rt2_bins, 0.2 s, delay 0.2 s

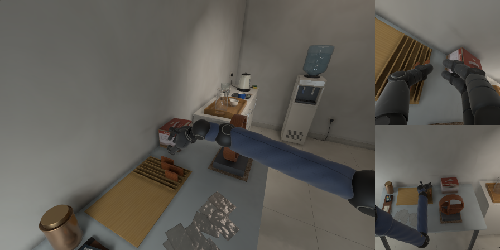R 675 -854 193, 58 -53 -62, -19 -83 53, 20, tips 0 -22 177, 15 20 178, -15 20 178. Base. Camera 509 -146 657, 11 -89 -45, -99 -12 0

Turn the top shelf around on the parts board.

0 134 130 112 138 111 107 222 128 128 128 128 128 128 128 128 128 128 128 128
